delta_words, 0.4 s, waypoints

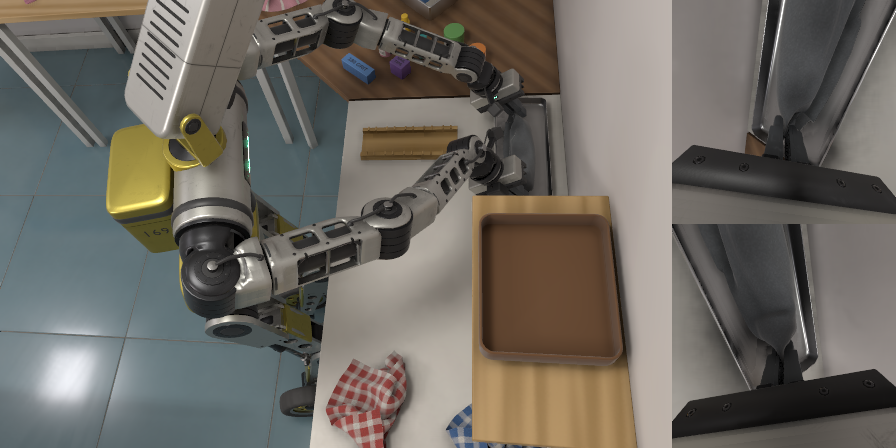R 200 1192 657, 58 82 -6, 81 -58 -9, 3. L 225 1191 879, 57 82 -6, -81 57 9, 5. Base. Camera 1222, -15 88 46, 98 17 0

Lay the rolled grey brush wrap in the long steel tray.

R tipaway 0 open 2 L left 1 down 1 open 1 B500500500
